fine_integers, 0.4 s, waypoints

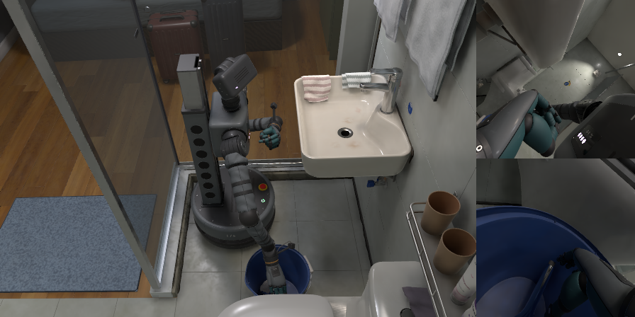R 232 -505 181, 3 -13 -99, 27 -95 13, 96, tips 3 -8 123, 18 105 124, 3 104 127, -13 101 122, -28 86 109. L 165 -52 660, -74 -65 16, -67 70 -23, 0, tips 21 -44 81, 17 -50 124, 6 -43 75, -10 -40 66, -22 -39 59. Camera 200 -1310 1903, -8 68 -73, 100 3 -8
23196,-50528,18069,29815,4178,227,9600,281,-764,12275,1778,10466,12435,253,10376,12740,-1282,10078,12166,-2785,8565,10926,16543,-5163,66034,3538,-14114,7878,0,2122,-4397,8073,1698,-5000,12362,595,-4338,7479,-1026,-3980,6594,-2216,-3905,5937

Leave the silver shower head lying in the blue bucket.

23193,-50530,20569,29822,4161,237,9546,285,-773,12287,2036,10557,12438,350,10585,12557,-1273,10011,12142,-2781,8562,10928,16555,-5176,66148,3544,-14067,7875,0,2163,-4371,8060,1513,-4977,12344,619,-4346,7536,-1021,-3981,6666,-2212,-3910,5936
